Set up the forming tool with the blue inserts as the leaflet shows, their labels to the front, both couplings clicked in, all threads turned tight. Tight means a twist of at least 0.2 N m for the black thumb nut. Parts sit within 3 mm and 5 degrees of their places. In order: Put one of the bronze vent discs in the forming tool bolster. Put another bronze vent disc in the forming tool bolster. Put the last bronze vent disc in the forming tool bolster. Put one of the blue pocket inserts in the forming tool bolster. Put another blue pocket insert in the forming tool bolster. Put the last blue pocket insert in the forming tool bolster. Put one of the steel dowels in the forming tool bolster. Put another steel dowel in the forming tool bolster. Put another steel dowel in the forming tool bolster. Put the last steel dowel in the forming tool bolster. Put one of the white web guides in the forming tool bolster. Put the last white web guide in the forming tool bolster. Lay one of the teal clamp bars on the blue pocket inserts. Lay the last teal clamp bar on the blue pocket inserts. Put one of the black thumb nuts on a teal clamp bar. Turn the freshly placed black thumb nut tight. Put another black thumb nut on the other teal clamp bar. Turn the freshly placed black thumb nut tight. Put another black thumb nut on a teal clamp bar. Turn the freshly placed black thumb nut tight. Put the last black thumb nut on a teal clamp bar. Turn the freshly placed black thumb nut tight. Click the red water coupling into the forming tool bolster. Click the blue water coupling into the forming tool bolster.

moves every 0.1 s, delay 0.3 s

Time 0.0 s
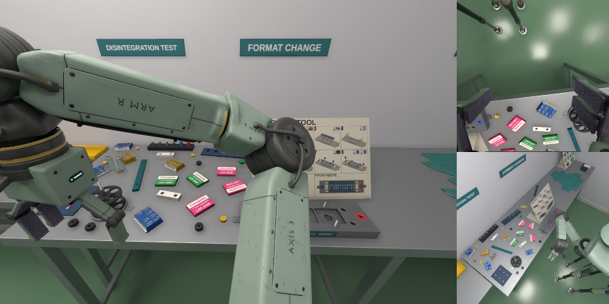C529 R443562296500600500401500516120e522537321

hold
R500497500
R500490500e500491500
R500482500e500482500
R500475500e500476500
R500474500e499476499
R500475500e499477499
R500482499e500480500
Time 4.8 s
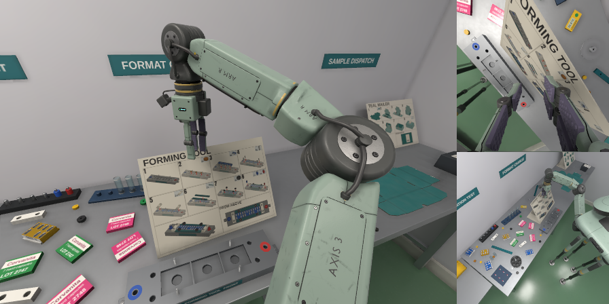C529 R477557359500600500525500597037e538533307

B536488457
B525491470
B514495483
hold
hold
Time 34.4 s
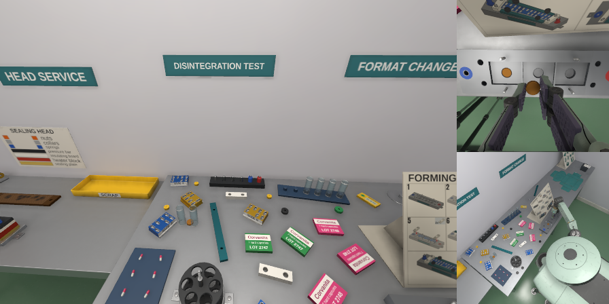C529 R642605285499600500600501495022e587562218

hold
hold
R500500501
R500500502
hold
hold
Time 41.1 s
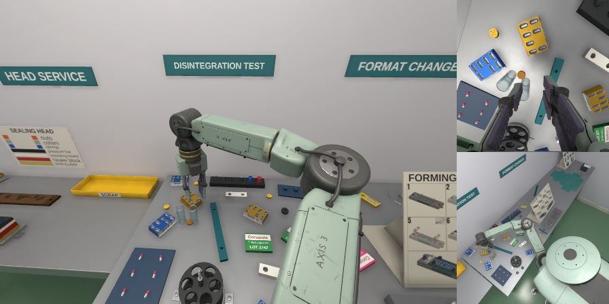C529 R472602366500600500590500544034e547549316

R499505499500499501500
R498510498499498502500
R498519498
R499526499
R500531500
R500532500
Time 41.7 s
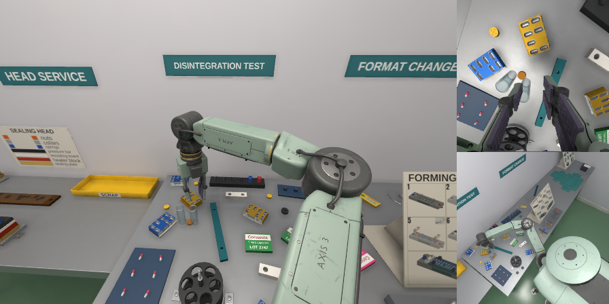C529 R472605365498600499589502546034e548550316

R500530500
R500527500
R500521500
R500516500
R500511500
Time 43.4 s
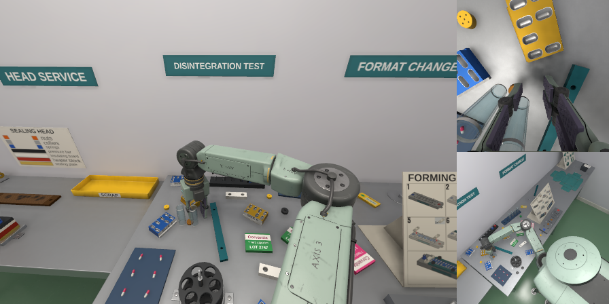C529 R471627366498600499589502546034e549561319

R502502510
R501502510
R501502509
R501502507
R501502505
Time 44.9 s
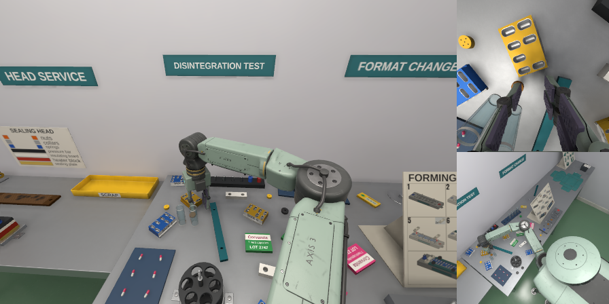C529 R472623373499600500591501542038e546559321

R495500496500507500500
R498500498500503500500
hold
hold
hold
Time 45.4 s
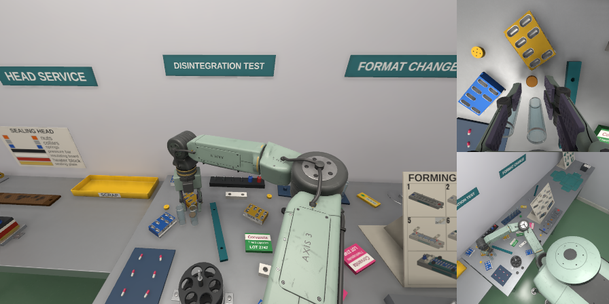C529 R466620368500600500598500520038e543555321

R500513500
R500524500
R499524500
R499513501
R500506500
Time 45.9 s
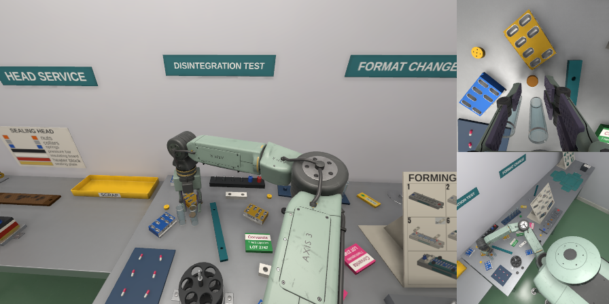C529 R466620368500600500598500519038e543556321

hold
R500501500
hold
R500500500500500500483
hold
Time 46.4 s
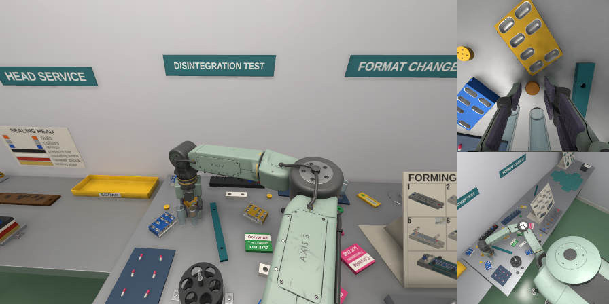C529 R466629368500600500598500519038e543559322

hold
hold
hold
hold
hold
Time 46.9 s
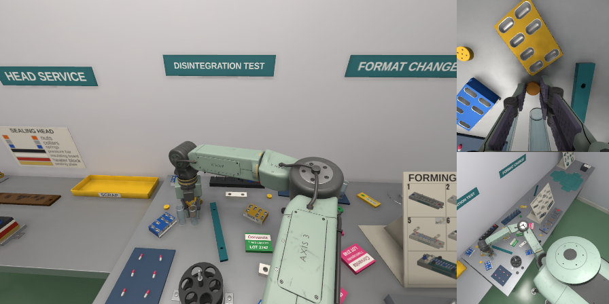C529 R466629368500600500598500519022e543559322

hold
R500485500
R500467500
R500448500
R503442499
R519451492e514490488
R538467484499501500500e533504481
R555486477499502500500e547508471
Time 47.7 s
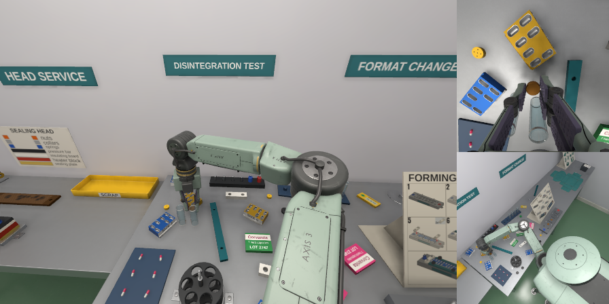C529 R466617368500600500598500519022e543554320

R562496474e551505462
R564500472500502500500
R566502472499502500500
R566502472499502500500
R565501472499502499500e537502444
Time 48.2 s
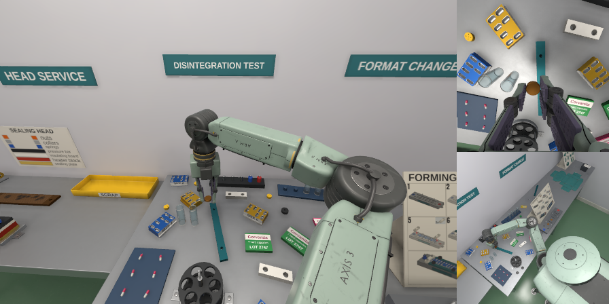C529 R483602361500600500599500517022e559552308

R566501472499503499500e533502441
R567501472499503499500
R566501472499503500500
R565501472
R566501472499502500500
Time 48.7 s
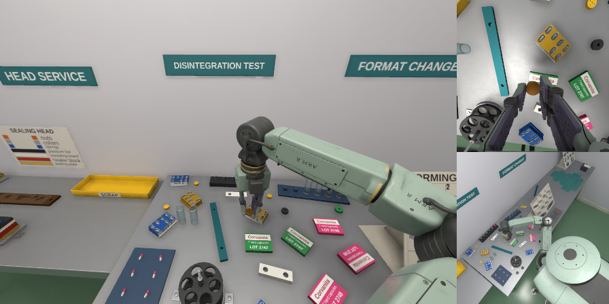C529 R519602346500600501599500513022e581554281

R565500472500503499500e508505445
R564500473500503499500e502496446
R565500472500503499500e497489448
R567500472499503500500e496494455
R565500473499503500500
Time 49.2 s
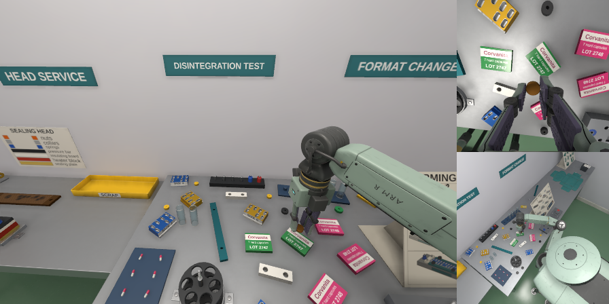C529 R552602332499600500600501509022e590559252

R566501473500503499500
R565501473500502499500e495500472
R564500472500502499500e493492477
R564499473500503499500e494494483
R566500473500503499500
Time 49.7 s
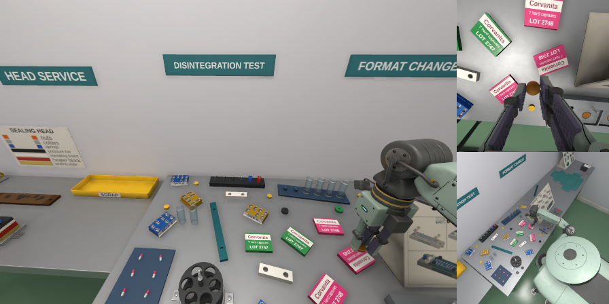C529 R586602318499600500600501503022e589559230

R564500474500502499500
R564500473500502499500
R564500473500503499500
R564501473
R565501474499502499500
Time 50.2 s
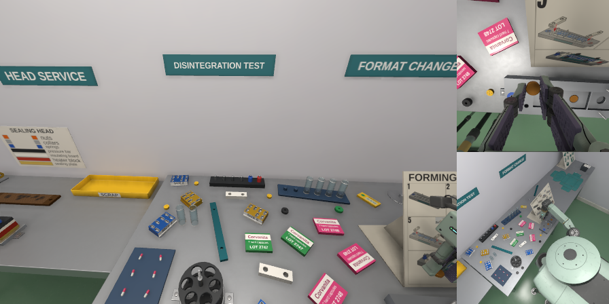C529 R619602304499600500600501499022e587559221

R562502476
R556505478500502499500
R543511483
R530514489
R514511497
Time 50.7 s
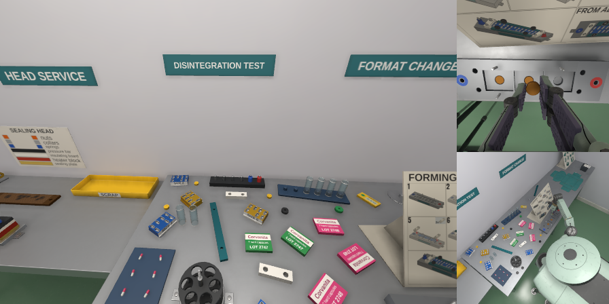C529 R649602291499600500600501496022e589561229

hold
hold
hold
R500500501
hold
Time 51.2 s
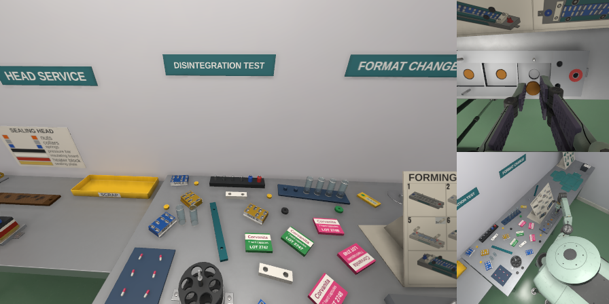C529 R665607284499600500600501494022e591563236

R501507501
R502521502
R502530502
R502528501
R501521500
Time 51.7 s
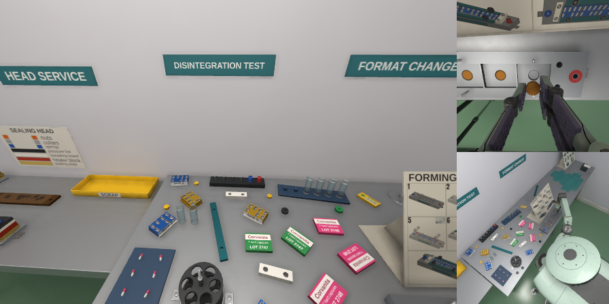C529 R665607285500600500600500494022e591564236

R500514500
R499510500
R500508500
R500507500
R500506500
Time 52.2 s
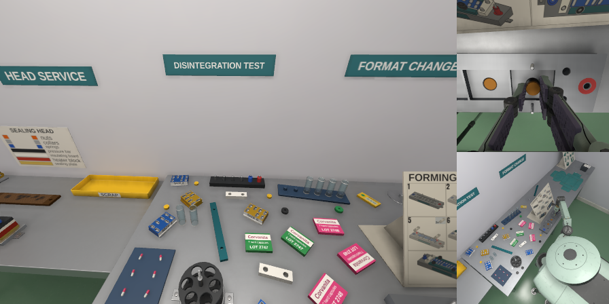C529 R666620285500600500600500494022e592570235

R500504500
R500503500
hold
R500501500
hold
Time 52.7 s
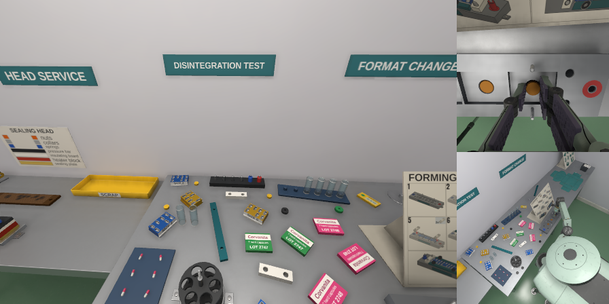C529 R666623285500600500600500494022e592571234

hold
R500500500500500500507
hold
hold
hold
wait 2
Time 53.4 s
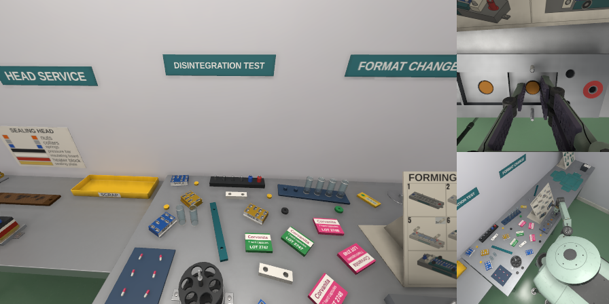C529 R666623285500600500600500494028e592571234

R500486500
R499469500500500500540
R495453502500498500540
R487450503499496500540
R468463509499491500540
R447482514499486500540
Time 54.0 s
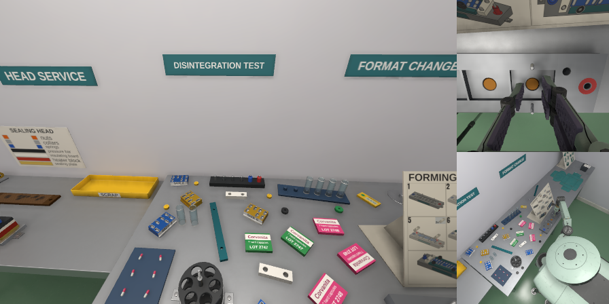C529 R666618285500600500600500494031e592569235

R435495516499482500535
R433499517499480500500
R434501517498479501500
R432501518498477501500
R433501518498476501500
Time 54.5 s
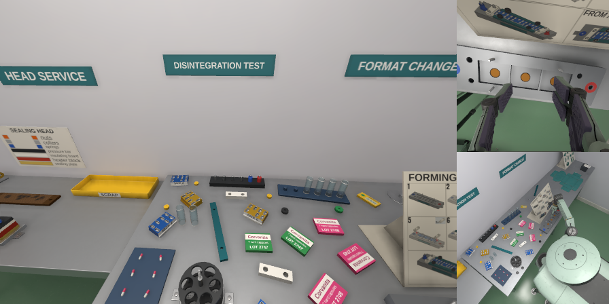C529 R647602290501600499599499513072e588560224

R434501518499476501500
R432501519499475501500e498494499
R432500518499474501500e496485502
R432500518498472500500e498485508
R432501518499472500500e501491513
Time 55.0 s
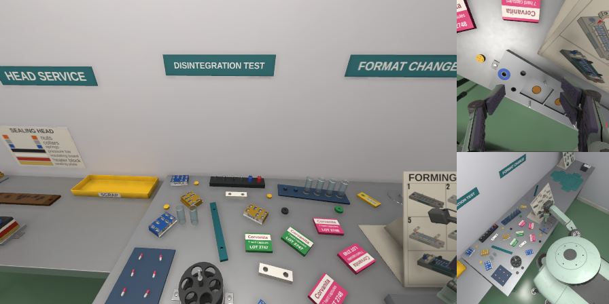C529 R614602299503600496587499550089e585558216

R433501519499472500500
R434500519499471500500
R434500522499470499500
R436501524499471499500
R437501527500471499500e507501552
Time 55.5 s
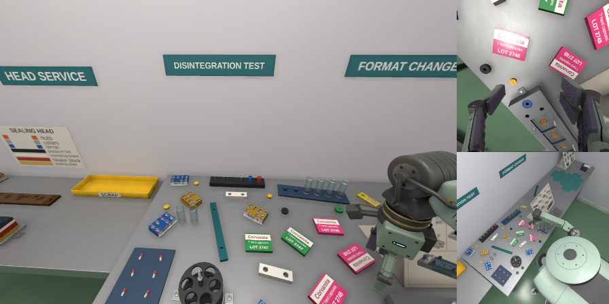C529 R580603308507600496554500584089e585553221

R438501530500470499500e505502559
R440500533500470499500
R440500536500470499500
R441500539501470499500
R443501541501470499500
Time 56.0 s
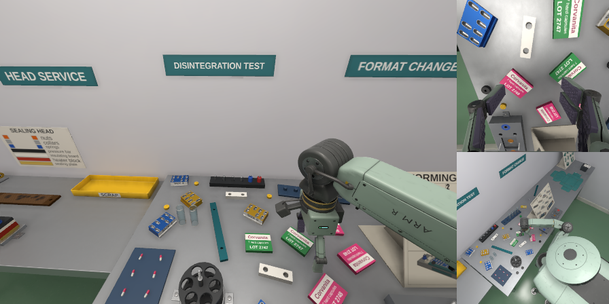C529 R547603320512599499505500600089e588551244

R446500543501471499500
R447500545501471499500
R449500546502472499500
R449500547502472500500
R450500548502473500500
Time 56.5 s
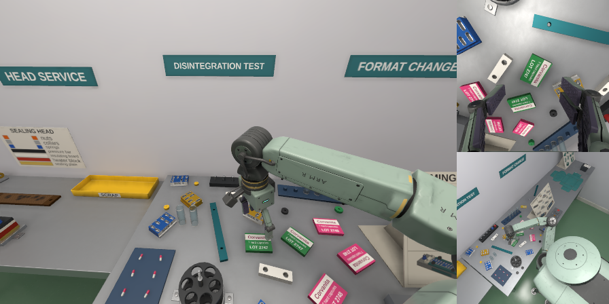C529 R518603339514599506455501589089e579549279

R449501548502473500500
R449501547503474499500
R448500548503474500500
R449500548503476500500
R450501548503477500500
